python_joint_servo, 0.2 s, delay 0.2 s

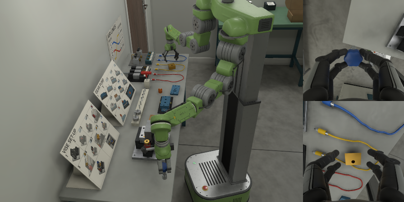R joints 80 15 55 18 146 107 -116, 174 -707 76, -1 0 -100, -100 -5 1, 70, tips 19 -43 147, 18 43 147, -18 43 147, -18 -43 146. L joints 37 26 58 20 48 -132 95, 519 528 214, -1 0 -100, -10 -100 0, 26, tips 19 21 145, 18 -22 145, -18 -20 145, -18 20 145. Torso joints 823. Base. Camera 666 1356 1196, -11 -80 -59, -98 19 -7
right.servo_j([1.390, 0.259, 0.966, 0.311, 2.546, 1.862, -2.029])
right.gripper.move(0.070)
right.move_thumb(0.019, -0.043, 0.147)
right.move_index(0.018, 0.043, 0.147)
right.move_middle(-0.018, 0.043, 0.147)
right.move_ring(-0.018, -0.043, 0.146)
left.servo_j([0.648, 0.450, 1.016, 0.353, 0.839, -2.298, 1.663])
left.gripper.move(0.026)
left.move_thumb(0.019, 0.021, 0.145)
left.move_index(0.018, -0.022, 0.145)
left.move_middle(-0.018, -0.020, 0.145)
left.move_ring(-0.018, 0.020, 0.145)
torso.move(0.823)
base.move(0.000, 0.000, 0.000)

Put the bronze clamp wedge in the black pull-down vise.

right.servo_j([1.390, 0.249, 0.958, 0.298, 2.575, 1.818, -2.008])
right.move_ring(-0.018, -0.043, 0.147)
left.servo_j([0.648, 0.447, 1.012, 0.354, 0.833, -2.289, 1.657])
left.gripper.move(0.012)
left.move_thumb(0.018, -0.009, 0.130)
left.move_index(0.020, 0.020, 0.120)
left.move_middle(-0.016, 0.020, 0.122)
left.move_ring(-0.016, -0.018, 0.124)
torso.move(0.827)
